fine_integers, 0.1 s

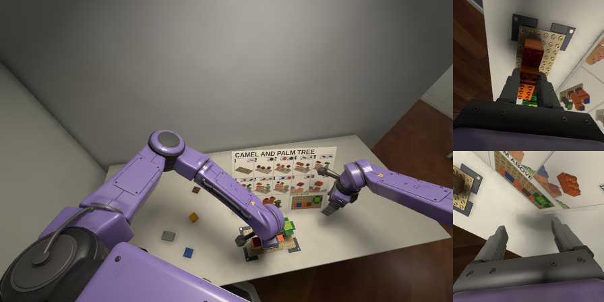R 540 -250 881, 0 0 -100, 97 -25 0, 80. L 332 -48 851, 9 -15 -98, 86 51 0, 33. Base. Camera 122 27 1537, 61 23 -76, 35 -93 0
53971,-25012,88141,24831,19241,-73,8012,33191,-4760,85140,14720,25961,-1262,3257,0,0,0

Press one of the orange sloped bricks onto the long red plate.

53989,-25018,88110,24831,19242,-77,8012,33204,-4772,85121,14717,25964,-1286,4850,5,-1,-2
